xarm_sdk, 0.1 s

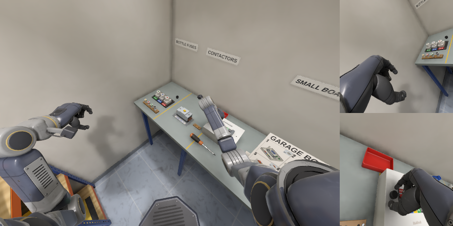R 568 -388 95, -1 -3 -100, 22 -98 3, 20, tips 14 23 125, 15 71 125, 7 45 68, -10 41 60, -22 40 55. L 467 284 346, 38 -6 -92, -91 14 -39, 32, tips 15 -15 124, 15 -78 126, 7 -44 74, -10 -40 66, -22 -39 59. Base. Camera 112 -12 724, 66 -10 -74, -15 -99 0
right.set_servo_cartesian([567.8, -388.0, 95.5, 178.2, 0.8, 12.6])
right.set_gripper_position(175)
right.move_thumb(14.5, 22.8, 124.5)
right.move_index(14.8, 70.6, 125.4)
right.move_middle(6.5, 44.5, 67.9)
right.move_ring(-9.8, 41.3, 60.5)
right.move_little(-21.9, 40.1, 54.7)
left.set_servo_cartesian([467.2, 283.5, 346.5, -157.3, 0.0, -98.5])
left.set_gripper_position(279)
left.move_thumb(15.4, -14.5, 124.5)
left.move_index(15.1, -78.3, 125.7)
left.move_middle(6.6, -43.9, 74.4)
left.move_ring(-9.8, -40.3, 66.0)
left.move_little(-21.6, -39.4, 59.3)
base.move(0.0, 0.0, 0.0)

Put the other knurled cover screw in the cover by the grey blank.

right.set_servo_cartesian([568.0, -387.9, 97.8, 178.2, 0.8, 12.6])
right.set_gripper_position(180)
right.move_thumb(14.4, 21.7, 124.5)
right.move_index(14.4, 71.3, 125.3)
right.move_middle(6.5, 44.9, 71.7)
right.move_ring(-9.8, 42.4, 63.5)
right.move_little(-21.8, 40.1, 57.7)
left.set_servo_cartesian([467.2, 283.5, 346.5, -157.3, 0.0, -98.6])
left.set_gripper_position(277)
left.move_thumb(15.3, -14.7, 124.5)
left.move_index(15.0, -78.5, 125.7)
left.move_middle(6.6, -43.9, 74.5)
left.move_ring(-9.8, -40.4, 66.2)
left.move_little(-20.8, -39.5, 59.5)
